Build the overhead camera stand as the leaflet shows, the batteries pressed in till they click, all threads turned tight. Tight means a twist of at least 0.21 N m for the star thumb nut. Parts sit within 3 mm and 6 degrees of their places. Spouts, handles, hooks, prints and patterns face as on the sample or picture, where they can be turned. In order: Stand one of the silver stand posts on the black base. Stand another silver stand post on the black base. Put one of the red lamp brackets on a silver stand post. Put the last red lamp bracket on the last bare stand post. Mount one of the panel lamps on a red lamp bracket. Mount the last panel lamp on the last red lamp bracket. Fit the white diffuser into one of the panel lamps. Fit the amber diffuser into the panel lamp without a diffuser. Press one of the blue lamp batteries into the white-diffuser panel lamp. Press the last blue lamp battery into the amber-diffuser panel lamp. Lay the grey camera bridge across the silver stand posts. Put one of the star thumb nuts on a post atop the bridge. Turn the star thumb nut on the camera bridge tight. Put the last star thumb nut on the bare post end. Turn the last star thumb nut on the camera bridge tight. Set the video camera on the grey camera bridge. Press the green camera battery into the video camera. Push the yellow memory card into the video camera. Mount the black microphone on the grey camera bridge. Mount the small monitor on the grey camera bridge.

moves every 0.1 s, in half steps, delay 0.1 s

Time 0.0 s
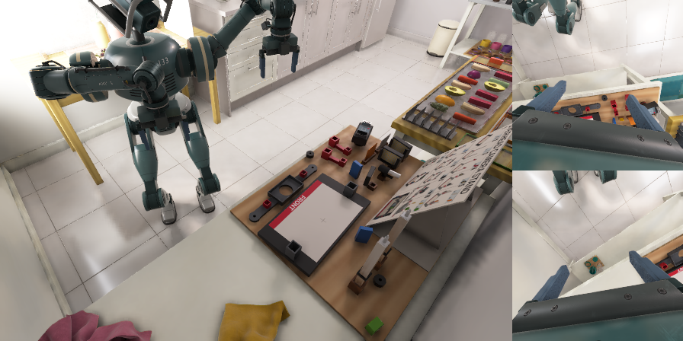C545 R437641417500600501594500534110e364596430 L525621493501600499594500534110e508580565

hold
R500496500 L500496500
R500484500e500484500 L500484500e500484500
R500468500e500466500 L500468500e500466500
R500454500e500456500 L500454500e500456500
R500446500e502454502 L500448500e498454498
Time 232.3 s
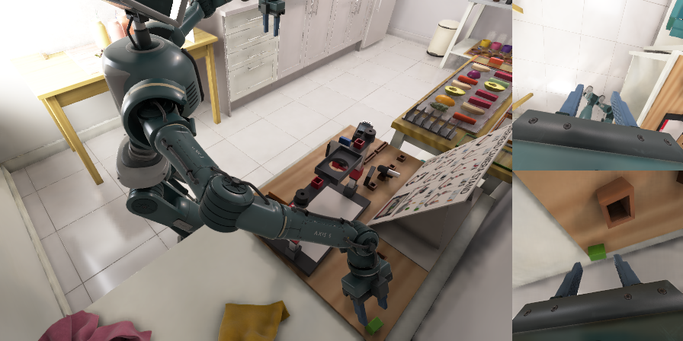C545 R572682306526587457585501553057e490603330 L521613569502600499565498424050e452587575

R510530487
R508526487
R506520489
R503510494
R502504498
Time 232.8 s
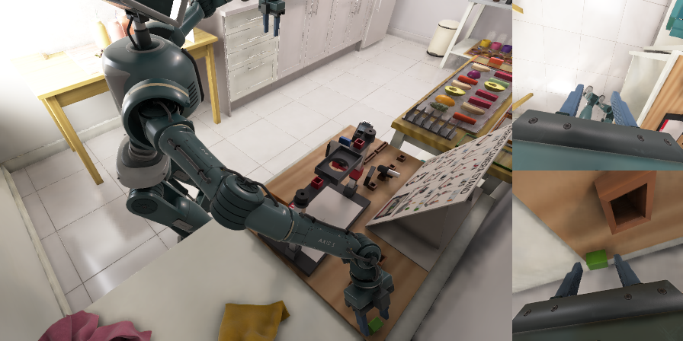C545 R574689302526587457585501552057e494607334 L521613569502600499565498424050e452587575

hold
hold
hold
R500500500500500500468
hold
hold
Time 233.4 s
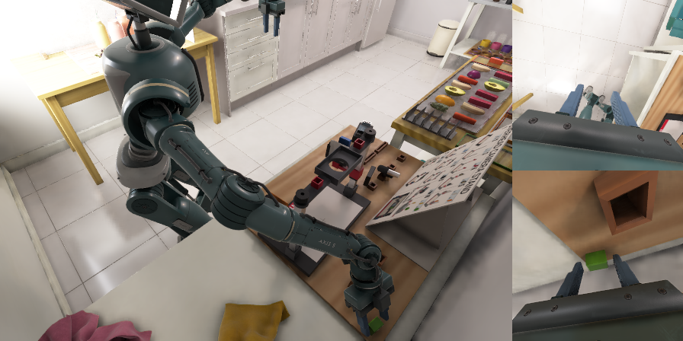C545 R575690302526587457585501552050e495607334 L521613569502600499565498424050e452587575

hold
hold
hold
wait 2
R500486502
R500470500
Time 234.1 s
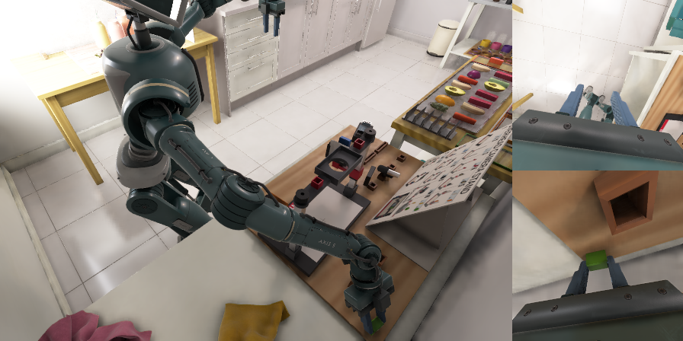C545 R575690302526587457585501552034e495607334 L521613569502600499565498424050e452587575

R498452500
R492438497
R479422489
R462410483
R447402477
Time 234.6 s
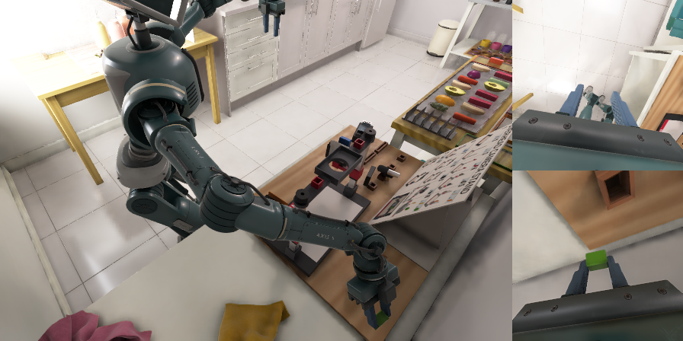C545 R573675301526587457585501553034e488602329 L522613569502600499565498424050e452587575

R443400474
R443402474
R447410477
R452424480
R462440483
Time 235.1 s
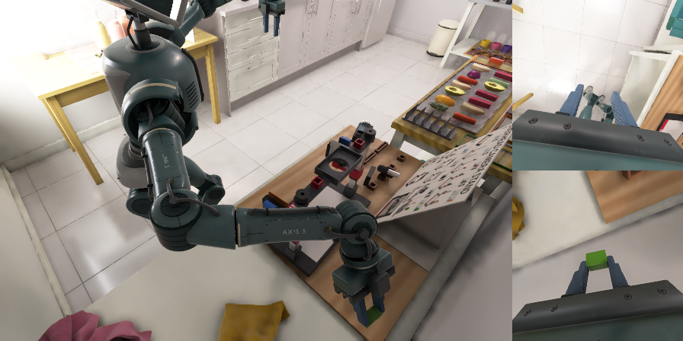C545 R558649295526587457585500553034e469602320 L521613569502600499565498424050e452587575

R477460489
R487474492
R494490497
R498498500
hold
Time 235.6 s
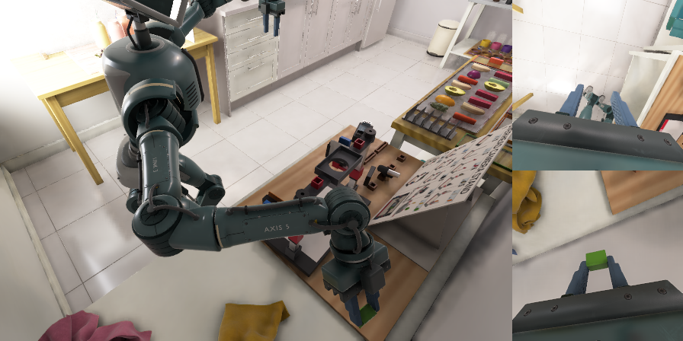C545 R552638293526587457585501553034e464603318 L521613569502600499565498424050e452587575

hold
B500500498
B501501492
B502503482
B502504473
B503505464
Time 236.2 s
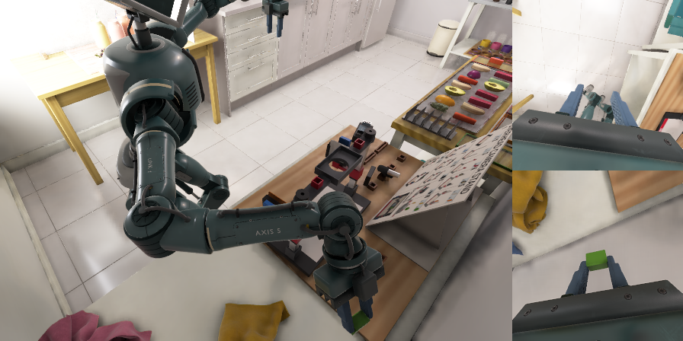C545 R547639289524587456587501549034e461603318 L526613566502600499562498421050e456587575

B504506456
B505507449
B506508443
B506509435
B506510431
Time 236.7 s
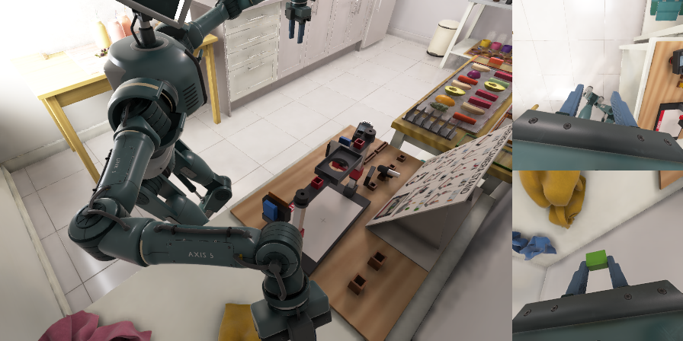C545 R516639272516587452595501532034e439603317 L549613548502600499546498411050e479587571

B507510426
B508510422
B508511421
B507511421
B507511420
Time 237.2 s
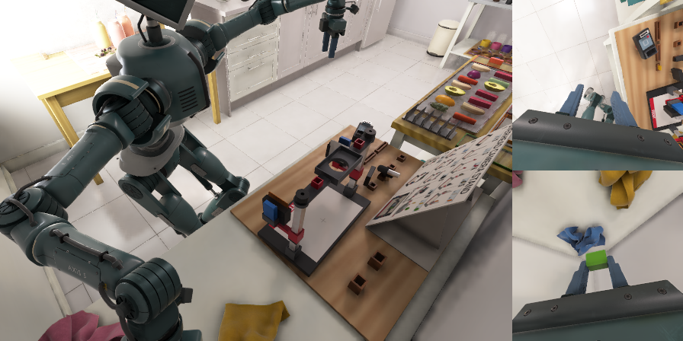C545 R459639258500587450600501500034e398603326 L578613509501600498515498401050e522587551

B508511421
B508511423
B507510427
B507509430
B506508436
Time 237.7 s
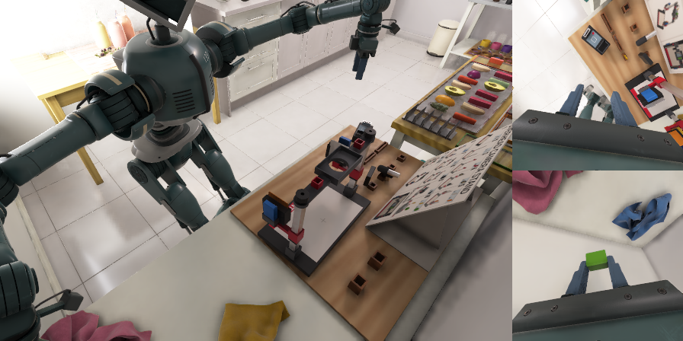C545 R411638260487587452597501474034e372603340 L591613471501600498489498401050e546587529

B505508443
B505507450
B504506457
B503505464
B502504473
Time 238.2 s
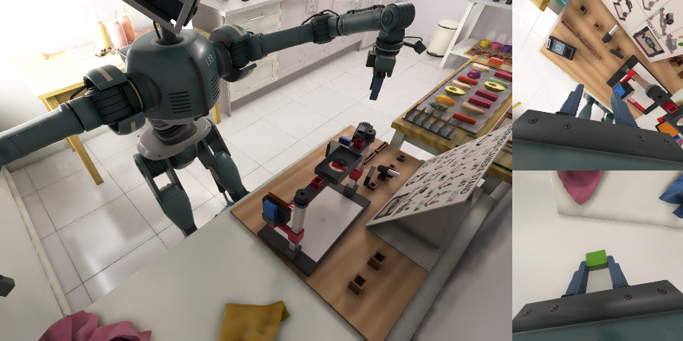C545 R374639271477587456589501454034e351603360 L595613440500600498468498405050e564587503

B502502483
B501501492
hold
hold
hold
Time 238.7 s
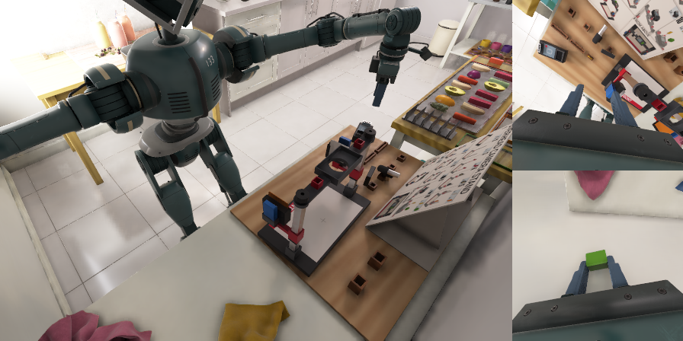C545 R369639273475587456588501452034e348603362 L594613435500600498465498406050e566587499

hold
R515496508504492501500 L505510509500492500533
R534490517508480501500 L509522521500482500500
R562480532514464500500 L519542541500466500500
R589474546520450501500 L525560558500450500500
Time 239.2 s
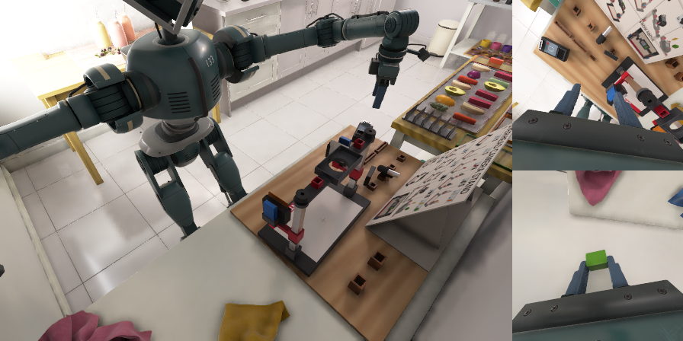C545 R374637276480588458592503461034e348603362 L596616438501600498475498403065e566588501

R606468554520438501500 L531572569500438502500
R616466557518432498500 L534580577500432502500
R619466560517428496500 L534584579500430500500
R619464562513428494500 L534584579500430500500
R621464562507426491500 L536584579502430500500
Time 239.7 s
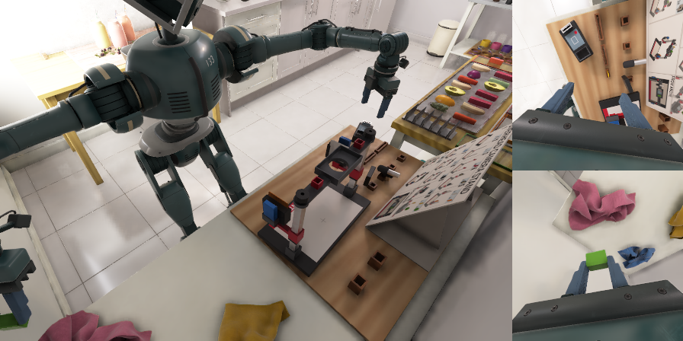C545 R404628291504595468598503522034e351600359 L605637458501600498534498406083e564597517

R621464562503426490500 L536584579502430500500
R619464560499428490500 L533580575500434500500
R619462560498428488500e531472480 L529574568500440500500
R615462559494430485500 L522566549500456500500
R610462557490434485500 L514558530500474498500
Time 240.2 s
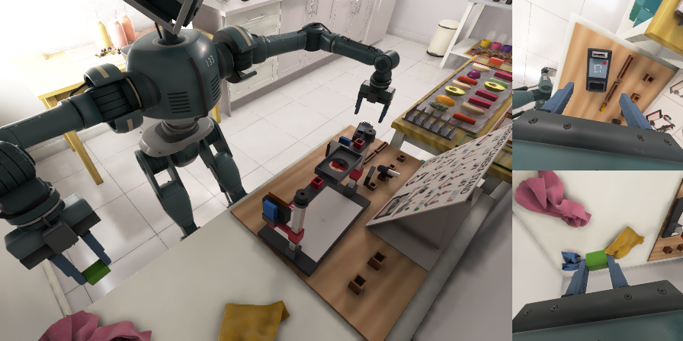C545 R436618307531593481561496579034e358595354 L613659478500600499582499443083e559603528

R593472548488446486500 L506540513500488498500
R576476538490456487500 L501526504
R553482527491470489500 L500514500
R530488514495482493500
R513494508 L500498498500500500500
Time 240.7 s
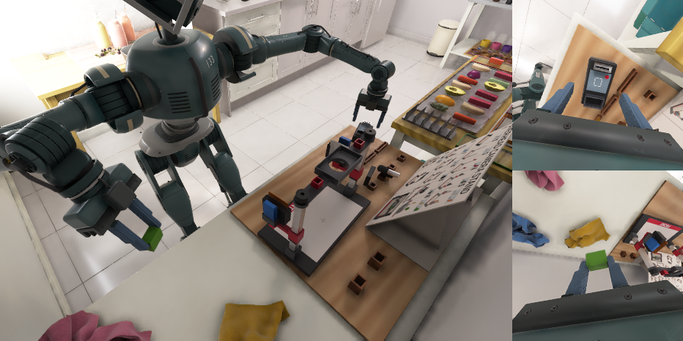C545 R457612318548587489523499597034e366591349 L615668480501600499587499450083e558604529

hold
hold
R500500498
hold
hold
L498512500
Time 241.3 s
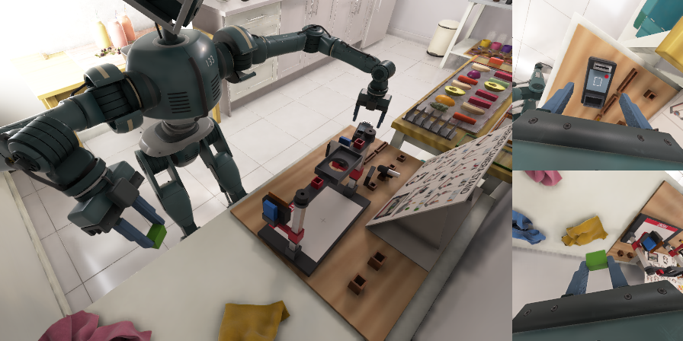C545 R458611319548587490521499598034e366591349 L615667480501600499587499450083e558604529

L498526498
L498534498e504498497
L498536498
L500534500
L500534502500500502500
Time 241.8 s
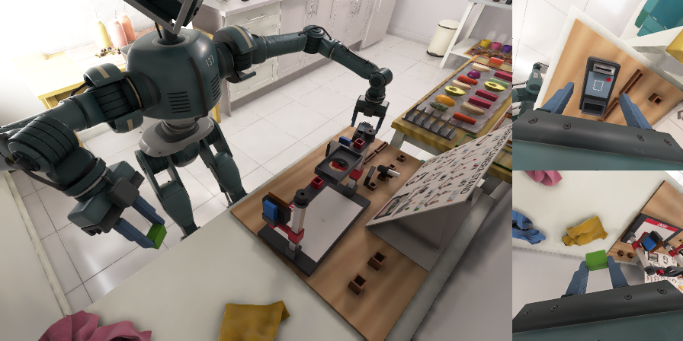C545 R458611319548587490522499598034e366591349 L614675480501600499587499450083e559605528

L500528500
L500522500
L500512500
hold
L500500500
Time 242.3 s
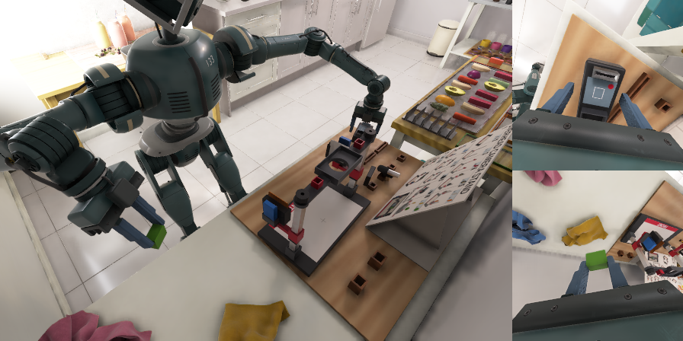C545 R458611319548587490522499598034e366591349 L615681480500600499587499451083e560606527

hold
hold
L500500500500500500467
hold
hold
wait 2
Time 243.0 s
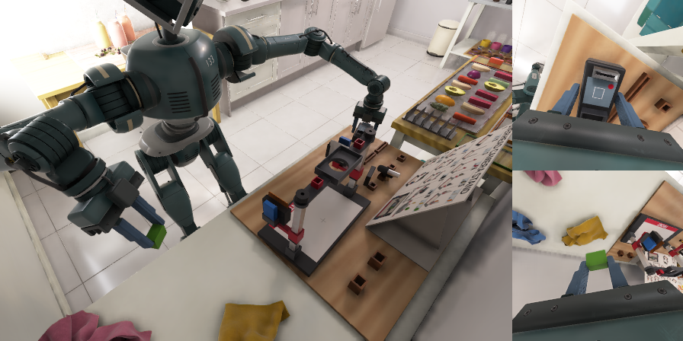C545 R458611319548587490522499598034e366591349 L615681480500600499587499451057e560606527

hold
hold
L500500500500500500493
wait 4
L500486500
L500470500
L499448496
L493430489
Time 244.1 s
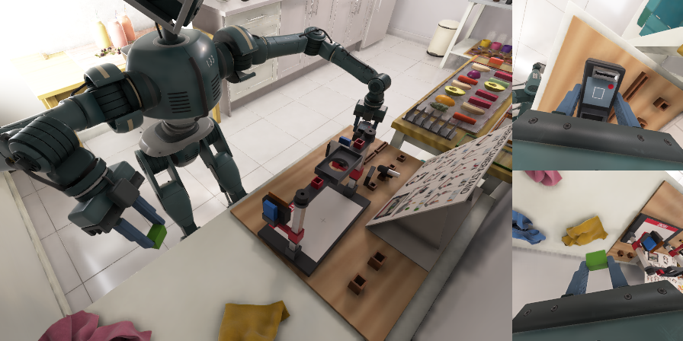C545 R458611319548587490522499598034e366591349 L615677480500600499587500451057e559605528

L482420469498502500500
L468416448
L460414432500504500500
L457414426
L456412422500504500500e515478464
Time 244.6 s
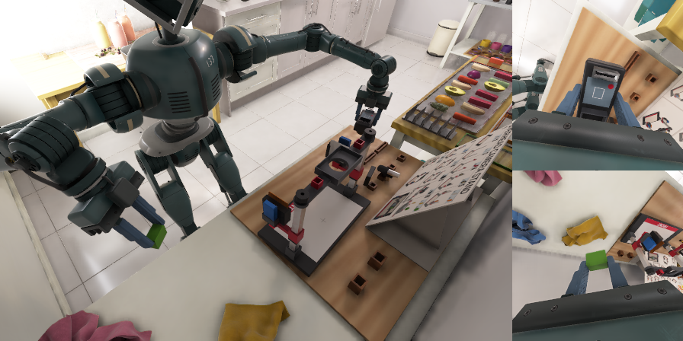C545 R458611319548587490522499598034e366591349 L607655467500600499586499448057e561602525

L455416426500506500500e515474462
L455416426
L455412424500504500500
L455412424500504500500
L455412424498504500500
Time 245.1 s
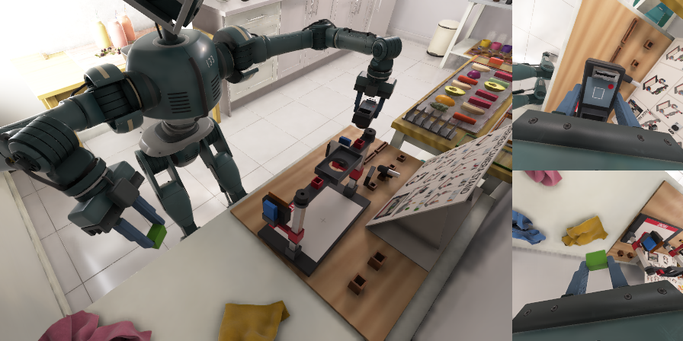C545 R458611319548587490522499598034e366591349 L596634449500600499584499445057e564596515

L455414424498504500500
L455416426500506500500e501448430
L452420421500506500500e491426430
L451426415500506500500e481420429
L449442409498506500500e478434422
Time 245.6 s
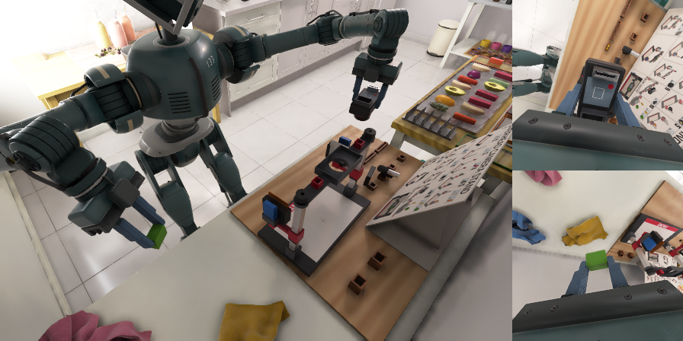C545 R458611319548587490522500598034e367591349 L584611428500600499581499441057e565583495

L444456402498508500500e475452412
L443478398500508498500e474472408
L443494396500508498500e472486406
L443506396498510500500e468494407
L448514405498510500500e467500415
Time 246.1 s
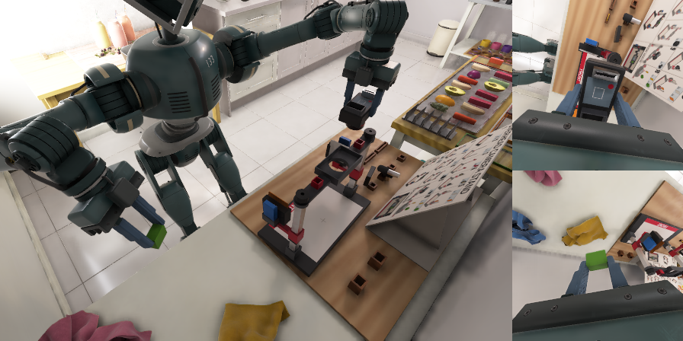C545 R458611318548587490522499598034e366591349 L567601398501600499576499435057e556571466

L454516419498508500500e467504427
L466516437498506500500e473506444
L481518463e484506466
L492516485
L498510498500500500500
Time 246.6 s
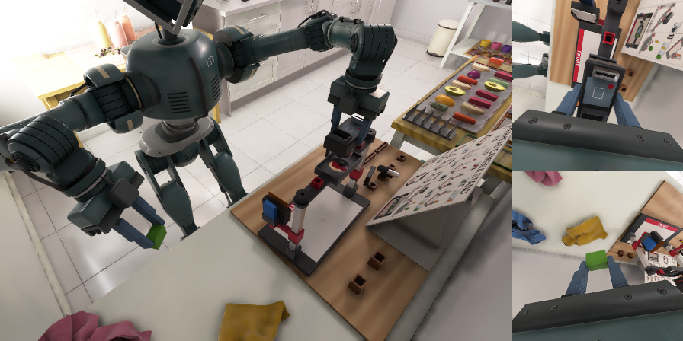C545 R458611318548587490522499598034e366591349 L558606381500600498572498431057e551572453

hold
hold
hold
hold
L500504500
L500510500
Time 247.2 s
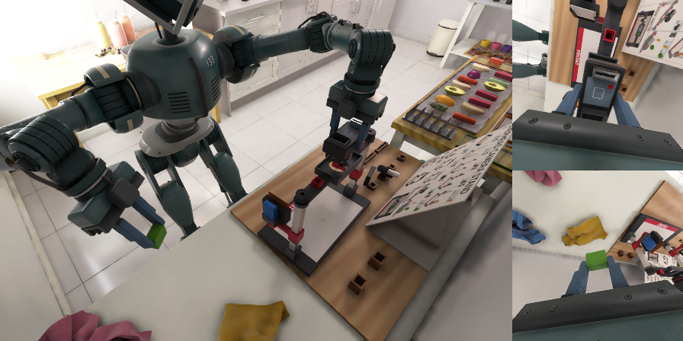C545 R458611319548587490522499598034e366591349 L558608380500600498572498431057e551573453

L500512498
L500512498
L498518500
L500524502
L500528500
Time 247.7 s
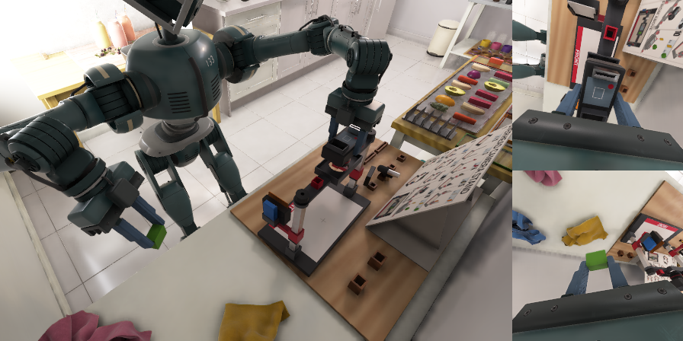C545 R458611318548587490522499598034e366591349 L557612380501600498572498431057e552575453

L500532500
L500528500
L500522500
L500518500
L500514500
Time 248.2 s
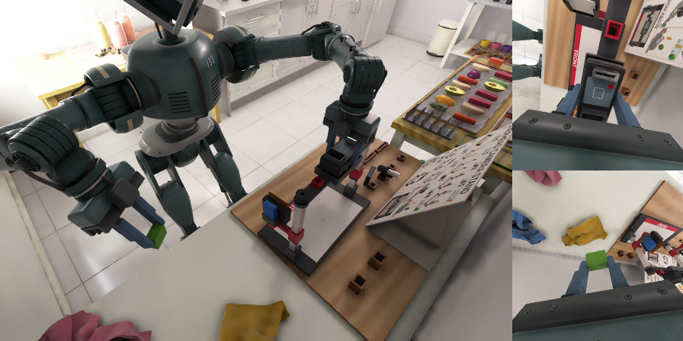C545 R458611319548587490522499598034e366591349 L558620380501600498572498431057e554579454

L500512500
L500510500
L500506502
hold
hold
hold
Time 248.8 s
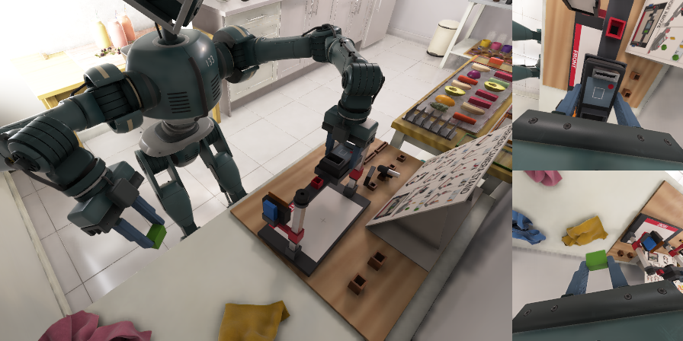C545 R458611319548587490522499598034e366591349 L558623380501600498572498431057e555580454

L500504500500500500514
hold
hold
hold
hold
hold
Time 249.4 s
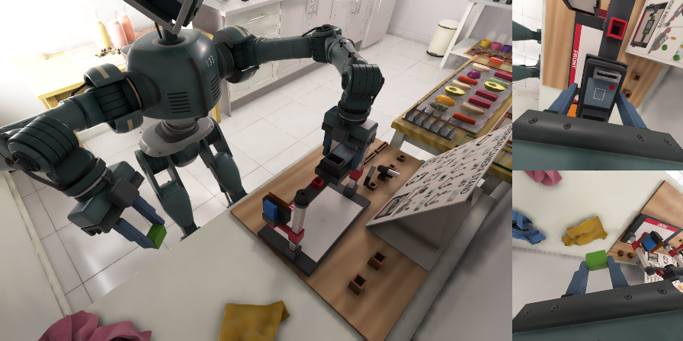C545 R458611319548587490522499598034e366591349 L558623380500600498572498431071e555580455

hold
L500484500e494484499
L500468500
L500452498
L502444500
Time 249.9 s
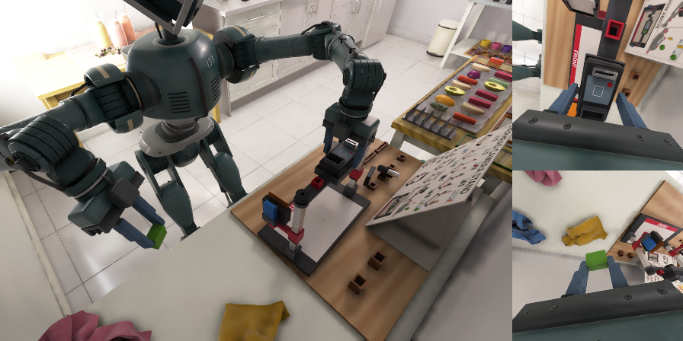C545 R458611319548587490522499598034e366591349 L558620380501600498572498431071e554578454

L505444509
L511452522500502500500
L530472546
L549490571500504500500e534498567
L565500591500504502500e539504586
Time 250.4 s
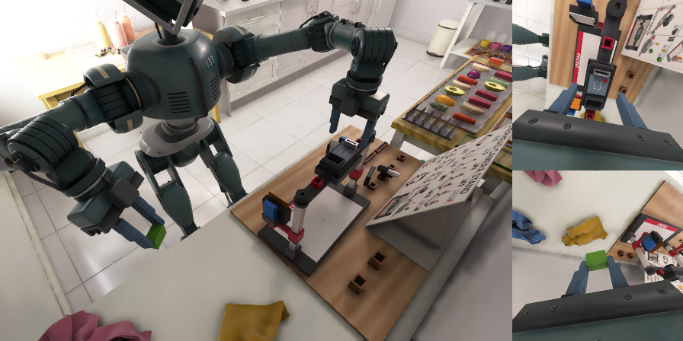C545 R458611318548587490522499598034e366591349 L561607385501600498572498430071e554573458

L570504600502506502500e535508591
L571514604502506500500
L570530600502504500500
L565552591502504500500
L560572580
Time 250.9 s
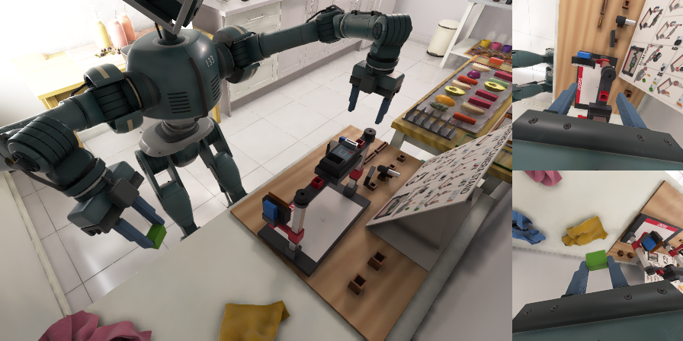C545 R458611319548587490522499598034e366591349 L579610412500600498568499427071e563577482

L550592565500502500500e514544564
L541606554e509542556
L536612547e506542543
L535612541502502500500e504542533
L535614541e502542529
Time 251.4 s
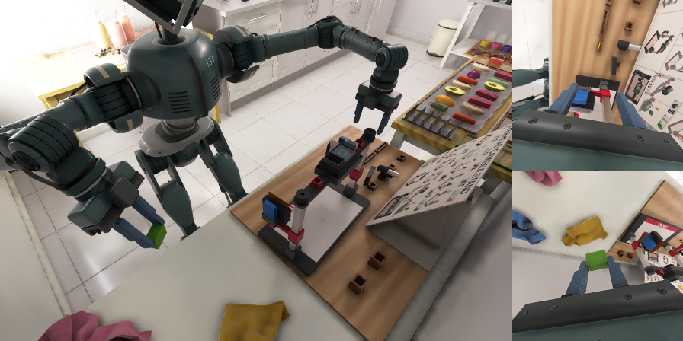C545 R458611319548587490522499598034e366591349 L592636429500600498567499426071e567589499

L533612541e501542526
L533608541e499536522
L530604536e500534512
L523588525e499528506
L514572516e500522500
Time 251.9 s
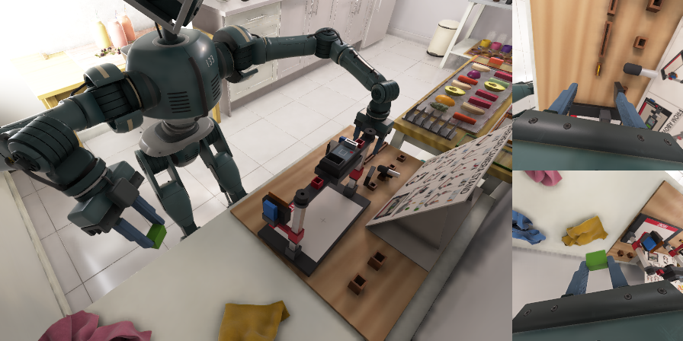C545 R458611319548587490522499598034e366591349 L602666440499600499566500425071e567600505

L505548507
L502530502
L500514500
hold
hold
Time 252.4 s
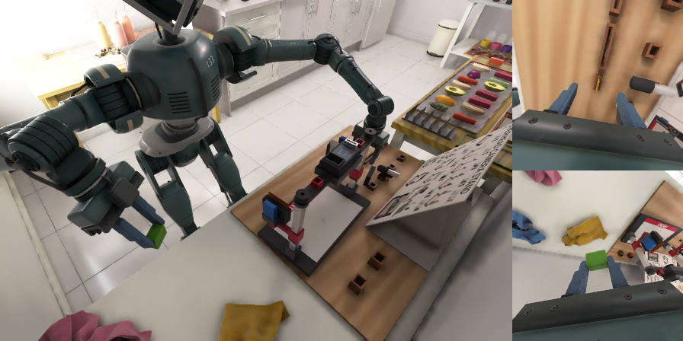C545 R458611319548587490522499598034e367591349 L604679442500600499567500425071e567604504

hold
hold
L500504500500500500460
L500512500500500500460
L500520500500500500460
L500524500498500500463
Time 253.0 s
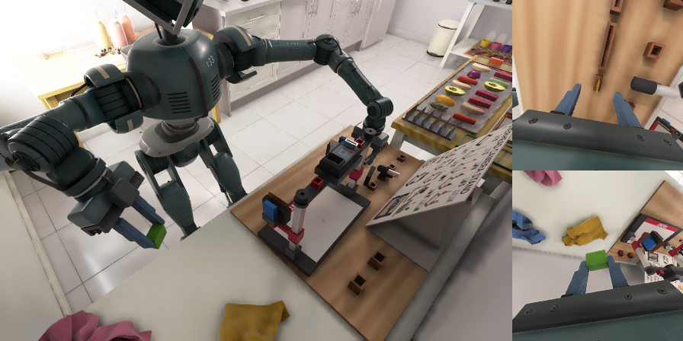C545 R458611319548587490522499598034e367591349 L604681442500600499567500425050e567605504

L500524500
L500522500500500500500
L500520500
L500520500
L500516500
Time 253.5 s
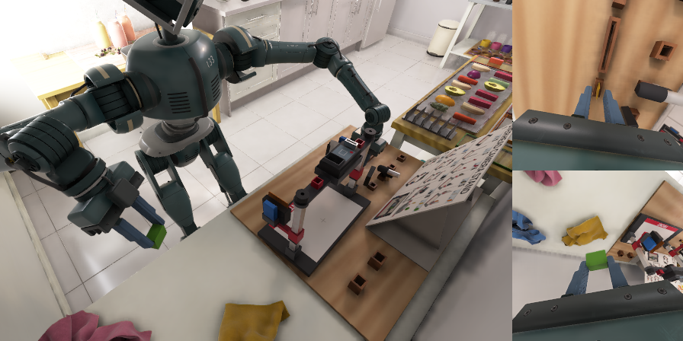C545 R458611319548587490522499598034e367591349 L604687442500600499567499425022e567607503

L500510500
L500506500
hold
hold
hold
L500498500500500500497
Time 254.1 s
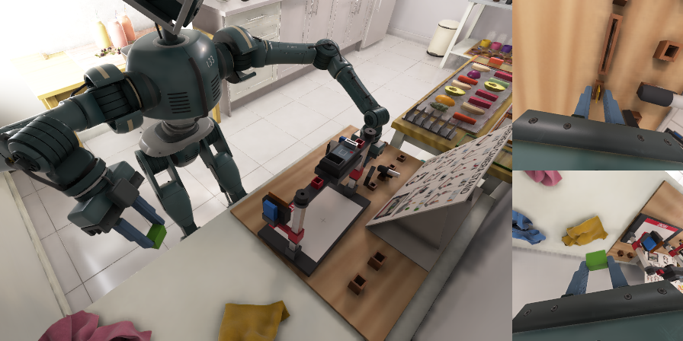C545 R458611319548587490522499598034e367591349 L604689442500600499567499425022e567608502

hold
L500500500500500500497
hold
L500500500500500500497
L500500500
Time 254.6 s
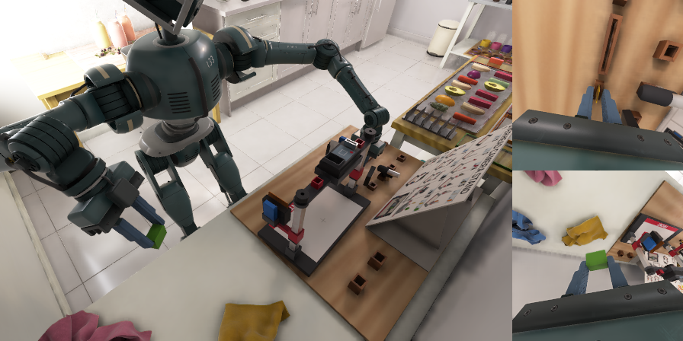C545 R458611319548587490522499598034e367591349 L604689442500600499567499425013e567608502

L500500500500500500497
hold
L500500500500500500497
hold
L500500500500500500497
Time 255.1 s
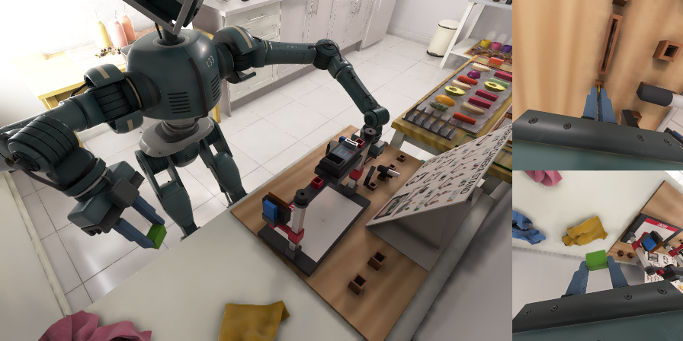C545 R458611319548587490522499598034e367591349 L604689442500600499567499425005e567608502

hold
hold
hold
R513500508500496500500
R530498518500490502500
R558496534499482504500e541476483
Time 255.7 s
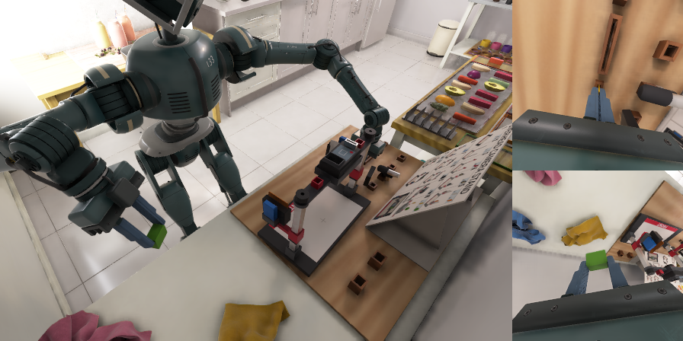C545 R459611319548587490521499598034e367591349 L604688442500600499567499425001e567608502

R581494547499474504500e561466478
R597494557497470506500
R605496564499466506500
R609494565499466504500
R609494565500466502500e602472491
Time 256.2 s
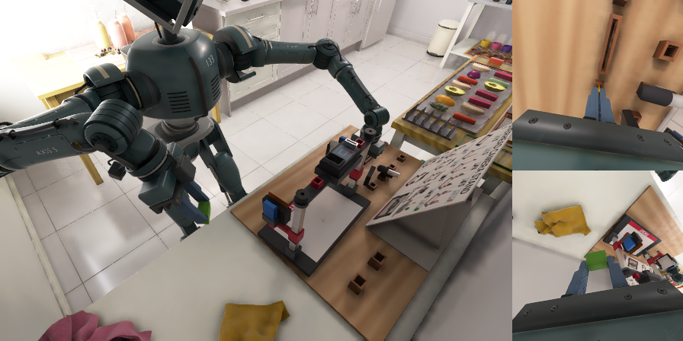C545 R481610332545589501496501600034e386583343 L604689442500600499567499425001e567608502

R607492564500466500500e603474499
R609490565500464500500e610484504
R609492565502464498500e614494511
R610494567502464496500e616494521
R609494565502466496500e615496531
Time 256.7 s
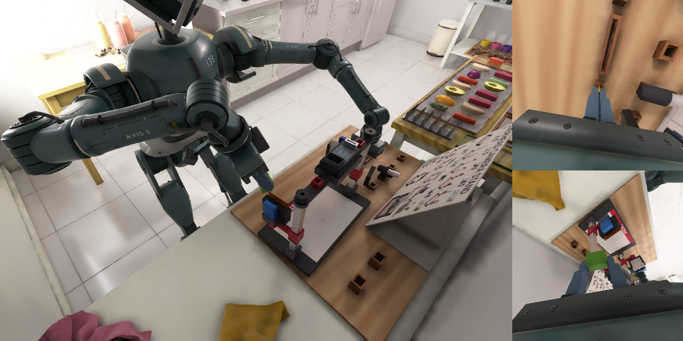C545 R511608350541590517463500593034e416578343 L604688442500600499567499425001e567608502

R607492564501466496500e613498543
R605492562501466494500
R601494560503468494500
R586496551503474494500
R567502541501480494500
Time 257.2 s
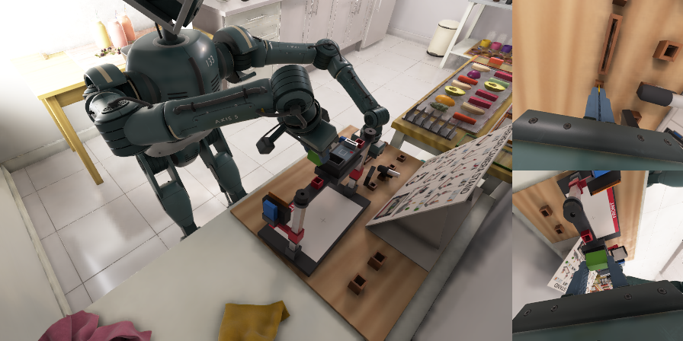C545 R543606369536587533433500574034e454579360 L604688442500600499567499425001e567608502

R542508522501488496500
R519514509
R506512501
R500504500500500498500
hold
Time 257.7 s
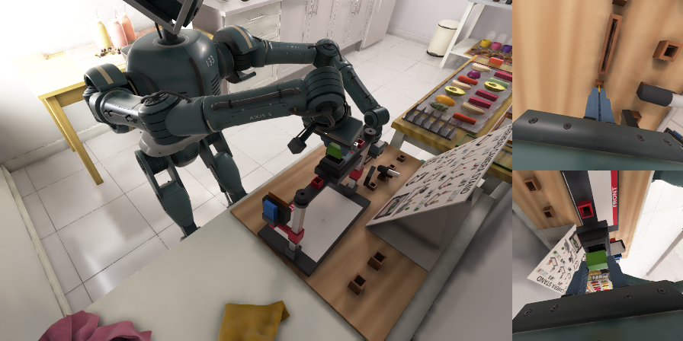C545 R551609373535587536428501569034e460581365 L604688442500600499567499425001e567608502

hold
hold
R500504500
R500506500
R500508500
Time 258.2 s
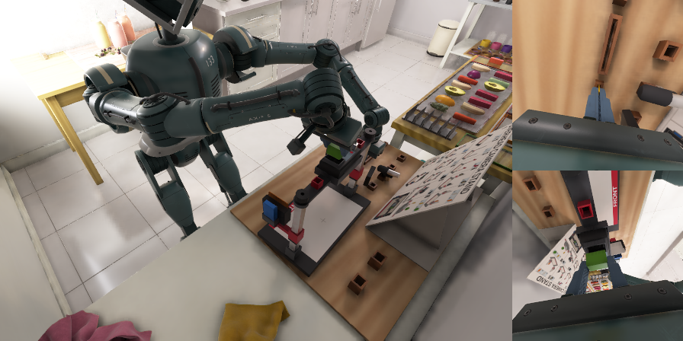C545 R551609373536586536428501569034e459581364 L604689442500600499567499425001e567608502

R498510500502500500500
R498512500
R500514500
R502514500
R500512500e494496497
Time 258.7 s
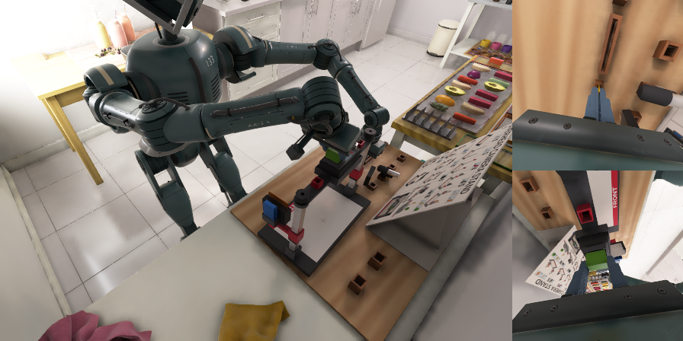C545 R550612373536586537428501569034e459583363 L604688442500600499567499425001e567608502

Re494496497
R500506500
hold
hold
R500512500
